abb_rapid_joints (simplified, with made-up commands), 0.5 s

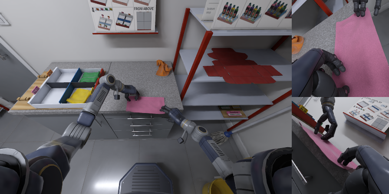R joints 105 30 -123 84 133 -30 -114, 462 -130 -16, 51 45 -73, 55 48 68, 70, tips 15 4 125, 24 87 125, 6 90 125, -9 40 66, -21 39 59. L joints 21 43 -41 61 60 -75 -61, 569 95 17, 1 -3 -100, -31 95 -3, 30, tips 14 -25 124, 24 -69 125, 6 -69 125, -10 -40 66, -21 -39 59. Torso joints 651. Base. Head 0 52. Camera 108 0 636, 61 0 -79, 0 -100 0
T_ROB_R: MoveAbsJ [104.7,29.6,-122.9,84.5,132.9,-30.2,-114.4], v10, fine, tool0;
T_ROB_R: g_MoveTo 69.7;
T_ROB_R: Set_thumb [14.9,4.0,124.6];
T_ROB_R: Set_index [24.3,87.4,125.1];
T_ROB_R: Set_middle [6.3,90.0,125.2];
T_ROB_R: Set_ring [-9.5,39.8,65.6];
T_ROB_R: Set_little [-21.4,39.0,59.3];
T_ROB_L: MoveAbsJ [21.3,43.5,-41.1,60.9,60.1,-75.1,-60.6], v10, fine, tool0;
T_ROB_L: g_MoveTo 29.6;
T_ROB_L: Set_thumb [14.2,-24.5,124.2];
T_ROB_L: Set_index [23.7,-69.2,125.3];
T_ROB_L: Set_middle [6.2,-69.1,125.2];
T_ROB_L: Set_ring [-10.0,-40.3,65.8];
T_ROB_L: Set_little [-21.3,-39.3,59.4];
Set_torso [651.4];
Set_base [0.0,0.0,0.0];
Set_head [0.0,52.0];

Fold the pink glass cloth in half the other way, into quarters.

T_ROB_R: MoveAbsJ [101.0,31.4,-121.6,87.1,131.4,-27.0,-110.3], v30, fine, tool0;
T_ROB_R: g_MoveTo 62.9;
T_ROB_R: Set_thumb [14.8,7.8,124.6];
T_ROB_R: Set_index [23.5,84.4,125.1];
T_ROB_R: Set_middle [6.3,85.4,125.2];
T_ROB_R: Set_ring [-9.4,39.8,65.6];
T_ROB_R: Set_little [-21.3,39.0,59.4];
T_ROB_L: MoveAbsJ [18.4,45.8,-40.5,62.9,61.4,-77.5,-58.0], v100, fine, tool0;
T_ROB_L: g_MoveTo 30.0;
T_ROB_L: Set_thumb [15.2,-24.3,124.2];
T_ROB_L: Set_index [24.0,-69.8,125.2];
T_ROB_L: Set_middle [6.2,-70.1,125.2];
T_ROB_L: Set_ring [-10.0,-40.3,65.7];
T_ROB_L: Set_little [-21.1,-39.3,59.4];
